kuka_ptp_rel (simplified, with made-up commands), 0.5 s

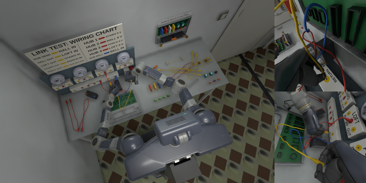R joints -2 71 -62 45 68 -70 -26, 595 66 163, -8 -16 -98, 41 89 -18, 0, tips 18 35 107, 19 55 109, 7 45 63, -10 43 56, -22 41 51. L joints 60 50 -96 72 96 -12 -138, 649 239 86, 93 17 -32, -8 96 27, 0, tips 16 -37 124, 17 -54 125, 6 -45 63, -10 -42 57, -22 -41 52. Torso joints 690. Base. Camera 11 177 1474, 35 -9 -93, -32 -95 -3

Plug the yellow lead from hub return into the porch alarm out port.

R: GRIP(0.0)
L: PTP_REL {A1 -3.73, A2 -6.25, A3 13.98, A4 -7.03, A5 10.22, A6 -10.57, A7 -23.46}
